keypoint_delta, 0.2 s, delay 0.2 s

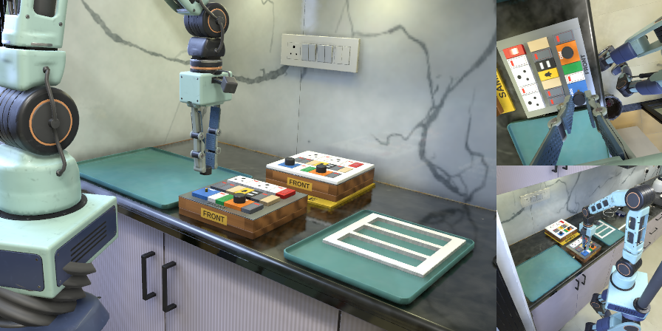R -79 301 1061, 0 100 0, -61 0 -79, 23. Base. Camera 421, 1 28 96, 100 -3 0

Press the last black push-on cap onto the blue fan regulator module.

R502505500493500493505500508
